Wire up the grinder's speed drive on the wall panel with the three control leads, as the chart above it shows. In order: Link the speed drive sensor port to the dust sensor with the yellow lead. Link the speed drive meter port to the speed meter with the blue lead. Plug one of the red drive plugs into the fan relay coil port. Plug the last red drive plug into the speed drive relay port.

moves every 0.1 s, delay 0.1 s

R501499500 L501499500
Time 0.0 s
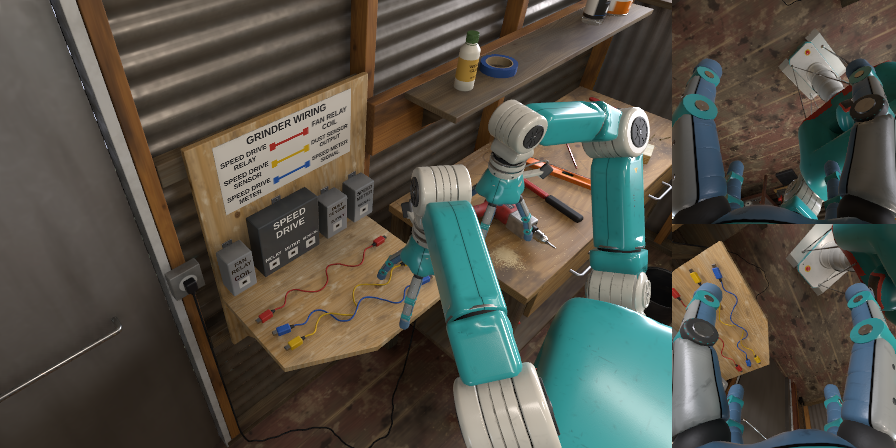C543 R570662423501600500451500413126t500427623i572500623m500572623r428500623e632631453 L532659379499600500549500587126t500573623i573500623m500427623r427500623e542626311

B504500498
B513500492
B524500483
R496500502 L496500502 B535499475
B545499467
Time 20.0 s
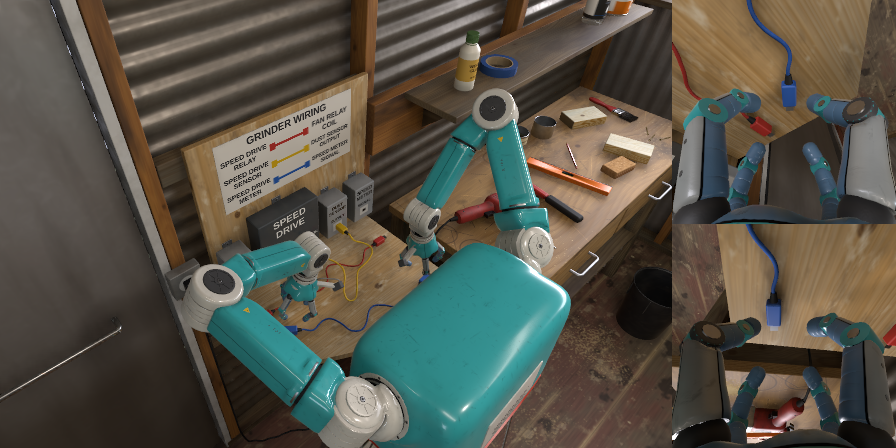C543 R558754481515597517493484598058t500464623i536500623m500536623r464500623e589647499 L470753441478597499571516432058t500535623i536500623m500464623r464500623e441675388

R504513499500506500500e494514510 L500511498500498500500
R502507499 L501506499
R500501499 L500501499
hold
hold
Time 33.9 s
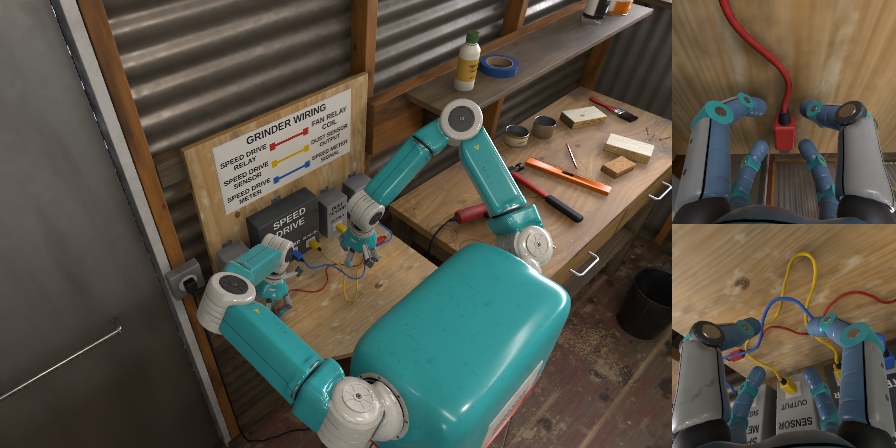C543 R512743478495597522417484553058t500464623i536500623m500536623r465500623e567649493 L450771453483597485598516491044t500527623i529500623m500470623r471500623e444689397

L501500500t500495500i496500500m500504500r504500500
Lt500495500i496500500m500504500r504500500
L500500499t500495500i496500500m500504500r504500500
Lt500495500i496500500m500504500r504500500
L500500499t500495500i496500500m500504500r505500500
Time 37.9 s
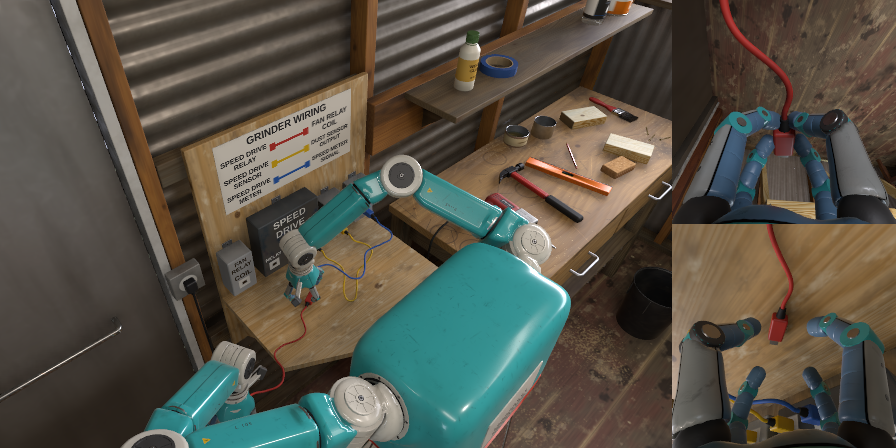C543 R476759462503597523437484576058t500464623i536500623m500536623r465500623e534672473 L440760366488597482597516519020t500513622i512500622m500480622r480500622e435675312

L501499499
R501499500500501500500
R502501501500504500500
R503504502500508500500
R503507502500511500500
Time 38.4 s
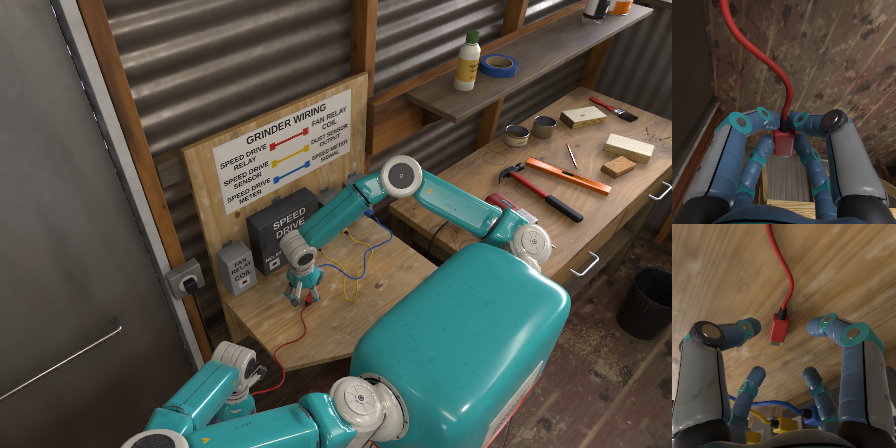C543 R477760463504597522441484579058t500464623i536500623m500536623r465500623e534672472 L440760366488597481597516519020t500513622i512500622m500480622r480500622e435675312

R503511502500513500500 Li486501492m501515494r516501492
R502515501500511500500 Li486501492m501515493r516501492
R501517501500508500500 Li486501492m501515493r516501492
R501515500e497515503 Li485501492m501515493r516501492
R501513500t500503500i496500500m500496500r504500500e498515505 Li486501492m501515493r516501492
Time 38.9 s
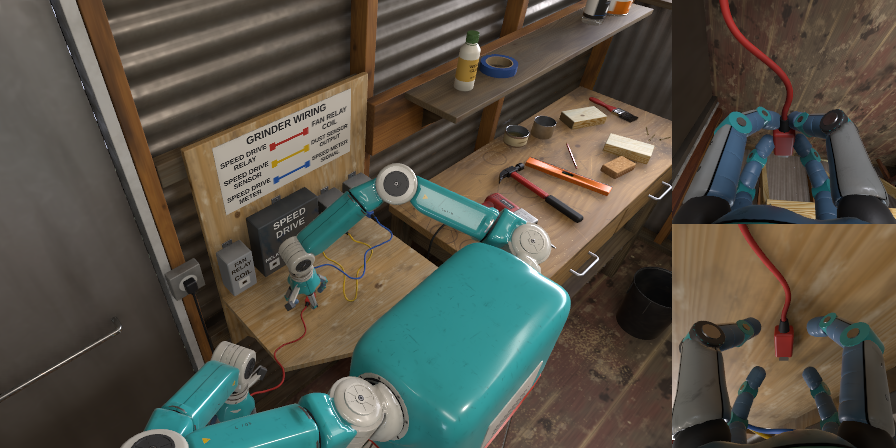C543 R478767464508597521456484588058t500464623i536500623m500536623r465500623e532677472 L440760366488597481597516519020t500513622i512500622m500480622r481500622e435675312

R501510500t500504500i495500500 Li486501492m501515493r516501492
R500506499t500504500m500496500r505500500 Li485501491m501515493r516501492
R500503499t500504500i495500500m500496500r504500500 Li485501492m502515493r516501492
Rt500504500i496500500m500496500r504500500 Li485501492m502515493r516501492
R501499500500501500500t500504500i496500500m500496500r504500500 Li486501492m502515493r516501492
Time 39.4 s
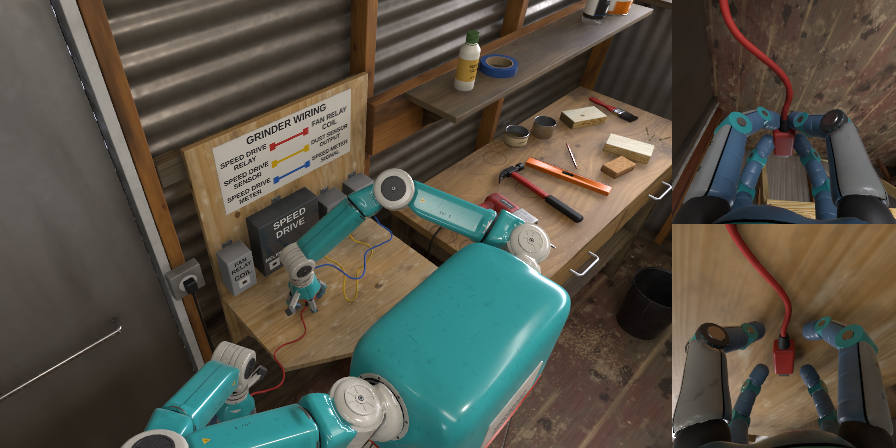C543 R478773464508597521457484589048t500469623i530500623m500531623r470500623e531682473 L440760366488597481597516519020t500513622i512500622m500480622r481500622e435675312

R501499500t500504500i496500500m500496500r504500500 Li485501491m502515493r516501492
R501500499t500504500i496500500m500496500r504500500 Li485501491m502515493r516501492
R500500499t500504500i496500500m500496500r504500500 Li485501491m502515493r516501492
R500500500t500504500i496500500m500496500r504500500 Li486501492m502515493r516501492
R501500500t500504500i496500500m500496500r504500500 Li486501492m502515493r516501492
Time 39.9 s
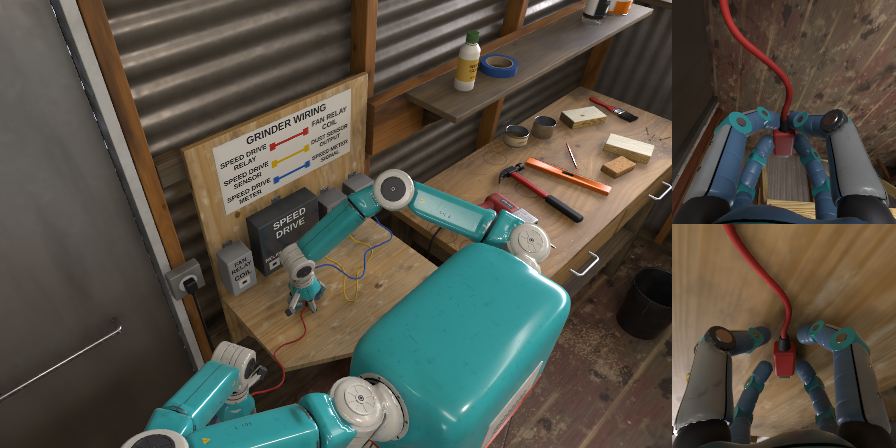C543 R478773464508597521457484589037t500475623i525500623m500526623r475500623e531683473 L440760366488597481597516519020t500513622i512500622m500480622r481500622e435675312

R501500500t500504500i496500500m500496500r504500500 Li486501492m502515493r516501492
Rt500504500i496500500m500496500r504500500 Li486501492m502515493r516501492
R500500500t500504500i496500500m500501500r499500500 Li486501492m502515493r516501492
Rt500504500i496500500r499500500 Li486501492m502515493r516501492
Rt500504501i496500500 Li486501492m502515493r516501492
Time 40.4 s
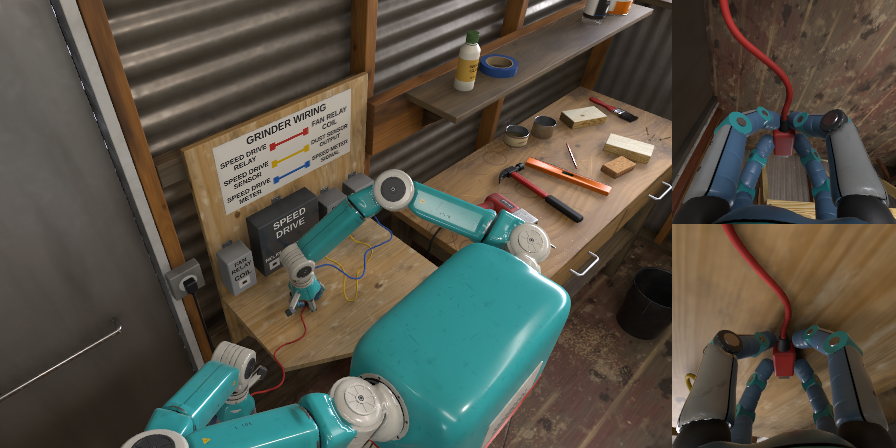C543 R478773464508597521457484589027t500482623i519500623m500523623r478500623e531683473 L440760366488597481597516519020t500513622i512500622m500480622r481500622e435675312

R501500500t500504501i496500500 Li486501492m502515493r516501492
Rt500504500i496500500 Li486501492m502515493r516501492
Rt500499500i498500500 Li486501492m502515493r516501492
Rt500506497i491500496m500490497r510500496 Li486501492m502515493r516501492
R500500500t500512493i482500490m500481492r520500491 Li486501492m502515493r516501492
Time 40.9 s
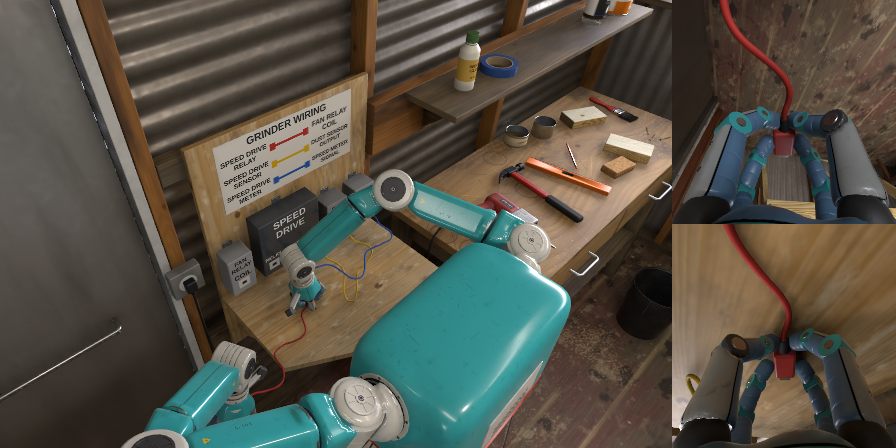C543 R478773464508597521457484589025t500486623i515500623m500524623r477500623e531683473 L440760366488597481597516519020t500513622i512500622m500480622r481500622e435675312

Rt500517490i476500484m500475487r525500486 Li486501492m502515493r516502492
Rr523500488 Li486502492m502515493r516502492
R500497500i478500486m500478488r522500488 L500498502500501500500i486502492m502515493r516502492
R500491499t500513493i482500489m500482491r518500491 L500495511500505500500i486502492m502515493r516502492
R500483499500499501500t500510495i485500492m500485493r515500493 L501492523500511500500i486502492m503515493r516502492
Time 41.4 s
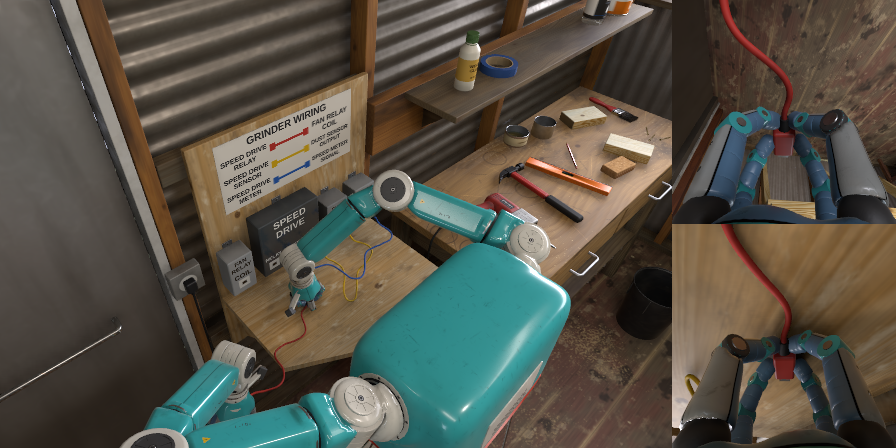C543 R478773464508597521457484589019t500488622i513500622m500521622r481500622e531683473 L440760367487597482597516517020t500513622i512500622m500480622r481500622e435675313

R500479498500497500500 L502489536500518500500i486502492m503515493r516502492
R500478496500494500500 L503487545500522500500i486502492m503515493r516502492e490488546
R499482496500489500500 L504487549500525500500i486502492m503515493r516502492
R499487497500485500500 L504489549500526500500i486502492m503515493r516502492
R499490497500483500500 L505491547501526500500i486502492m503515493r516502492
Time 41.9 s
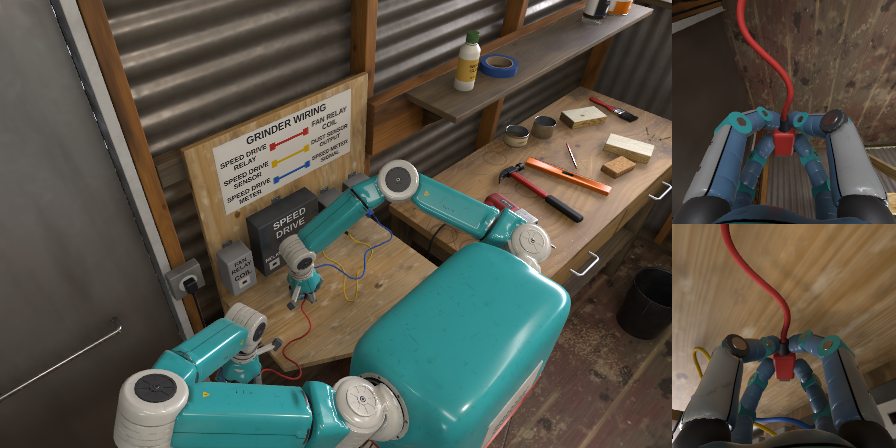C543 R477764462506597522449484584020t500487622i513500622m500521622r481500622e533677474 L441755387482597486597516484020t500513622i512500622m500480622r481500622e430671333

R499490497501483500500e504490500 L505492545501526500500i486502492m503515493r516502492
R499491497501483500500 L506493542501527500500i486502492m503515493r516502492
R499492497500483500500 L507494539501527500500i486502492m503515493r516502492
R499493497500483500500 L507496537501526500500i486502492m503515493r516502492e504498528
R499493498500484500500 L506497535501526500500i486502492m503515493r516502492
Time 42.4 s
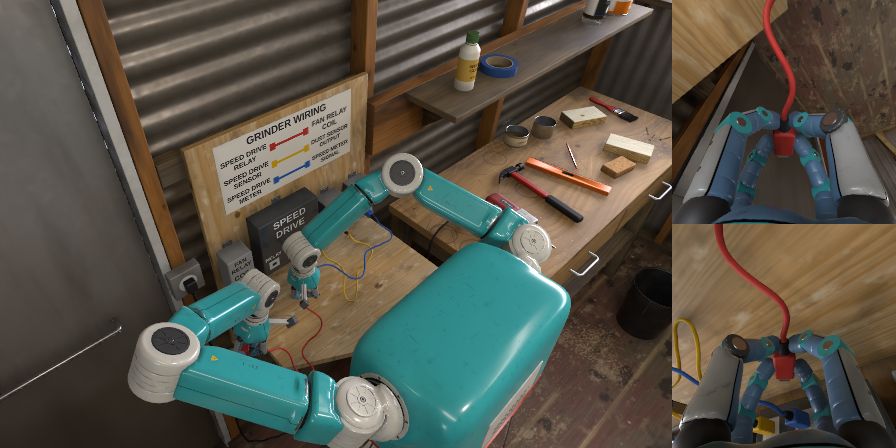C543 R476760461498597523424484563020t500487622i513500622m500521622r481500622e535673475 L444751411478597497577516439020t500513622i512500622m500480622r481500622e430669353

R498493498500484500500i485499491r515499493 L506498533501527501500i486502492m503515493r516502492
R498494497500483500500i485499491m501485493r515499493 L507500530500527501500i486502492m503515493r516502492
R498496498501483500500i485499491m501485493r515499493 L507500528500526500500i486502492m503515493r516502492
R498496500501483501500i485498491m501485493r515498493 L507500526501526500500i486502492m503515493r516502492
R498496499500483501500i485498491m501485493r515498493e504496504 L506501523501527500500i486502492m503515493r516502492
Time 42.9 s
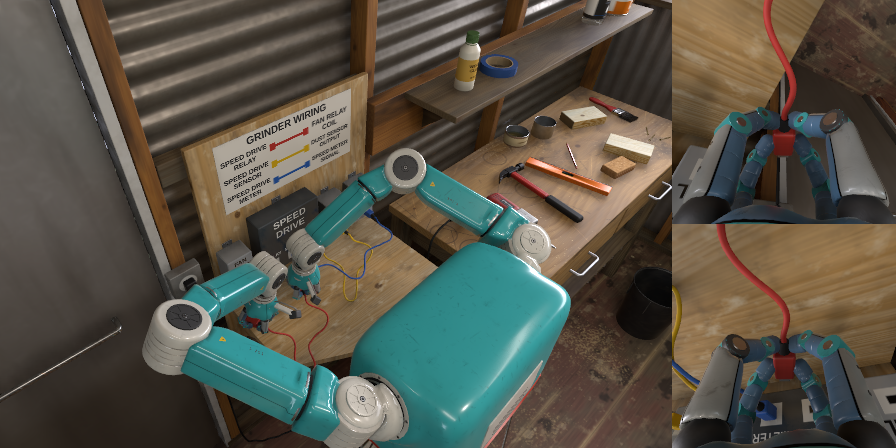C543 R474757460491597522408484536020t500487622i513500622m500521622r481500622e536672478 L447751430478597508538516409020t500513622i512500622m500480622r481500622e432671365

R498496499500484500500i485498491m501485493r515498493 L506502521501526500500i486502492m503515493r516502492
R498497500500486500500i485498491m501485493r515498493 L505501519501522500500i486502492m503515493r516502492
R498498501500488500500i485498491m501485493r515498493 L505502516501517500500t501491495i485502492m503515493r516502492e503503510
R498499503500492500500i485498492m501485493r515498493 L504502516500510500500t501491495i485502492m503515493r516502492
R497499503500496500500i485498492m501485493r515498493 L504502515t501491495i485502492m503515493r516502492
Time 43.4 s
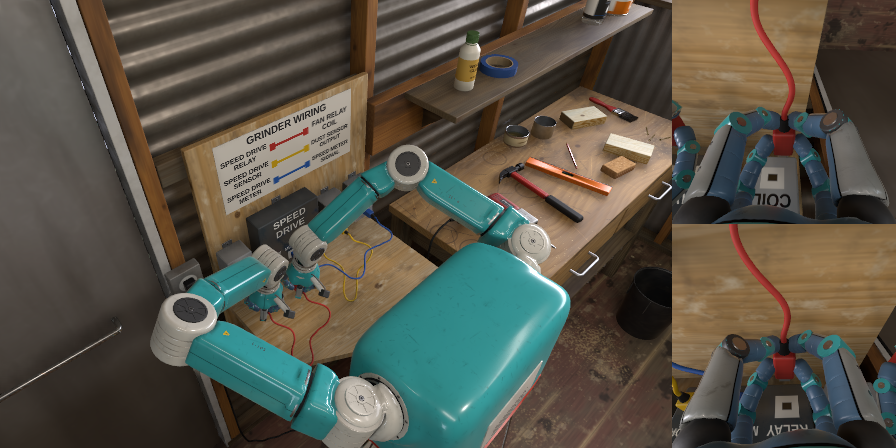C543 R473756461485597518402483507020t500487622i513500622m500521622r481500622e538672480 L450753443484597518494517402020t500513622i512500622m500480622r481500622e432674371

Ri485498492m501485493r515498493 L503501509t501491495i485502492m503515493r516502493
Ri485498491m501485493r515498493 Lt501491495i485502492m503515493r516502493
Ri485498491m501485493r515498493 Lt501491495i485502492m503515493r516502493
Ri485498491m501485493r515498493 Lt501491495i485502491m503515493r516502492
Ri485497492m501485493r515497493 Lt501491495i485502491m503515493r516502492
